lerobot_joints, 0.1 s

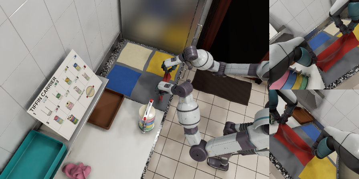R joints 65 20 -23 112 28 -94 14, 772 -100 164, 13 1 -99, 93 34 12, 0, tips 19 49 151, 26 60 154, 5 60 153. L joints 64 19 -25 117 19 -99 26, 747 97 163, 14 0 -99, -98 14 -14, 0, tips 19 -52 153, 28 -62 155, 5 -63 155. Torso joints 448. Base. Camera 622 889 1519, 20 -47 -86, -92 -39 0
{"right_j1.pos": 65.3, "right_j2.pos": 19.8, "right_j3.pos": -22.9, "right_j4.pos": 111.7, "right_j5.pos": 27.7, "right_j6.pos": -93.7, "right_j7.pos": 13.5, "right_grip.pos": 0, "right_thumb_x.pos": 18.8, "right_thumb_y.pos": 48.5, "right_thumb_z.pos": 151.3, "right_index_x.pos": 26.4, "right_index_y.pos": 59.8, "right_index_z.pos": 153.7, "right_middle_x.pos": 5.3, "right_middle_y.pos": 59.6, "right_middle_z.pos": 153.1, "left_j1.pos": 63.6, "left_j2.pos": 19.5, "left_j3.pos": -25.4, "left_j4.pos": 117.0, "left_j5.pos": 18.5, "left_j6.pos": -98.5, "left_j7.pos": 26.1, "left_grip.pos": 0, "left_thumb_x.pos": 18.9, "left_thumb_y.pos": -51.7, "left_thumb_z.pos": 153.2, "left_index_x.pos": 27.8, "left_index_y.pos": -62.2, "left_index_z.pos": 154.6, "left_middle_x.pos": 5.4, "left_middle_y.pos": -62.5, "left_middle_z.pos": 155.3, "t1.pos": 447.8, "forward.pos": 0.0, "left.pos": 0.0, "turn_left.pos": 0.0}

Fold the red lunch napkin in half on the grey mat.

{"right_j1.pos": 65.8, "right_j2.pos": 19.7, "right_j3.pos": -22.7, "right_j4.pos": 112.1, "right_j5.pos": 27.9, "right_j6.pos": -94.6, "right_j7.pos": 13.8, "right_grip.pos": 0, "right_thumb_x.pos": 23.8, "right_thumb_y.pos": 66.4, "right_thumb_z.pos": 144.9, "right_index_x.pos": 28.2, "right_index_y.pos": 44.5, "right_index_z.pos": 147.6, "right_middle_x.pos": 6.2, "right_middle_y.pos": 54.5, "right_middle_z.pos": 150.3, "left_j1.pos": 64.0, "left_j2.pos": 19.4, "left_j3.pos": -25.2, "left_j4.pos": 117.7, "left_j5.pos": 18.7, "left_j6.pos": -99.6, "left_j7.pos": 26.2, "left_grip.pos": 0, "left_thumb_x.pos": 24.5, "left_thumb_y.pos": -76.3, "left_thumb_z.pos": 143.3, "left_index_x.pos": 28.8, "left_index_y.pos": -46.5, "left_index_z.pos": 148.0, "left_middle_x.pos": 6.6, "left_middle_y.pos": -52.8, "left_middle_z.pos": 149.9, "t1.pos": 447.7, "forward.pos": 0.1, "left.pos": 0.1, "turn_left.pos": 0.0}
